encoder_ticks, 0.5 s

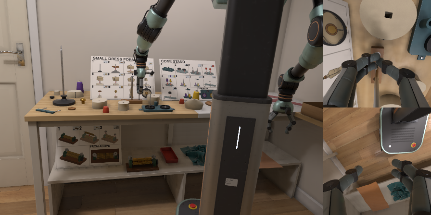R joints -43 2 98 2 -54 -90, 112 -245 767, 0 0 -100, 0 100 0, 59, tips 0 -39 145, 12 38 146, -12 38 146. L joints 6 31 61 33 -72 5, 407 496 836, 0 0 -100, -94 -34 0, 0, tips 0 6 145, 12 -2 145, -12 -8 146. Torso joints 914. Base. Camera -1035 200 1151, 96 10 -27, 12 -99 6
1557,2066,3158,2065,1429,1026,59,0,-39,145,12,38,146,-12,38,146,2120,2402,2745,2419,1230,2100,0,0,6,145,12,-2,145,-12,-8,146,914,0,0,2048

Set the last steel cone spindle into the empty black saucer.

1557,2066,3158,2065,1429,1026,60,0,-39,145,12,38,146,-12,38,146,2078,2446,2863,2456,1163,2221,0,0,-2,141,12,1,143,-12,2,142,914,0,0,2048
